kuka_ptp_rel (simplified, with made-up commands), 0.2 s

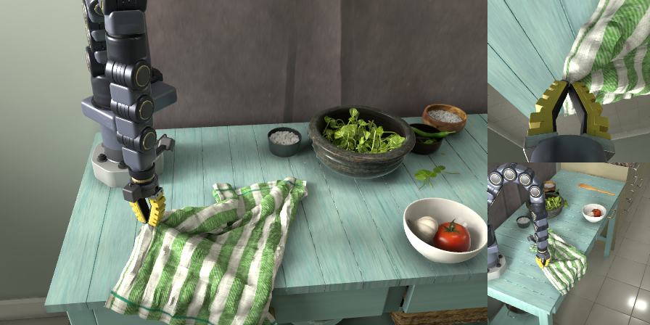R joints 30 12 -2 35 53 2 -5, 242 -138 81, -1 1 -100, 97 25 0, 0. Camera 792 -528 669, -52 62 -58, 77 64 0

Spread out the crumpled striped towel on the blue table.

PTP_REL {A1 3.96, A2 0.96, A3 0.30, A4 0.11, A5 -0.13, A6 -0.20, A7 0.24}
GRIP(0.2)
